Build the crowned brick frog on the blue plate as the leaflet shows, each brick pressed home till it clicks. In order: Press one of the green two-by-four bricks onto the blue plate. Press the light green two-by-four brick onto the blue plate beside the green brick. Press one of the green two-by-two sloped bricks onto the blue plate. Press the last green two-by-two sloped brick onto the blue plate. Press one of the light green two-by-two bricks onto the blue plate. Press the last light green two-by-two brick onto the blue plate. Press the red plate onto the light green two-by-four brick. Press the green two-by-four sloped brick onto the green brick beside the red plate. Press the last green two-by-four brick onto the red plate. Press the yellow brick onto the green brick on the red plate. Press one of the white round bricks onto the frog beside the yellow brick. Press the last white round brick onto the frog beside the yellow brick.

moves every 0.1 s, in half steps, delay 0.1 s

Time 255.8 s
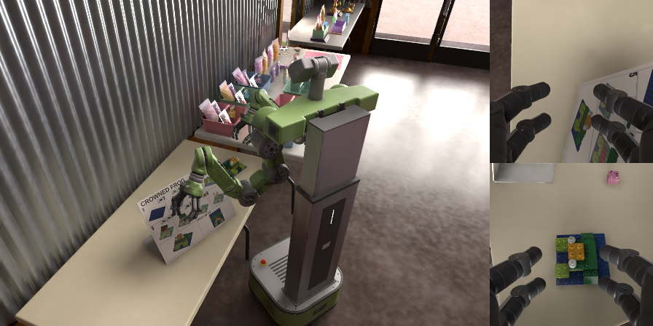C537 R493775666460578452423500564058t518463647i518537647m482537647r482463647e572753648 L438764508467577445414499551043t518529646i518470647m482470647r482530646e502777558

hold
hold
hold
hold
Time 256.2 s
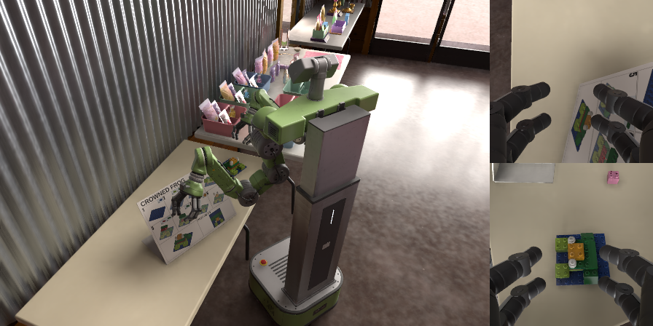C537 R493775665460578452423500564058t518463647i518537647m482537647r482463647e572753648 L438764508467577445414499551043t518529646i518470647m482470647r482530646e502777558

done
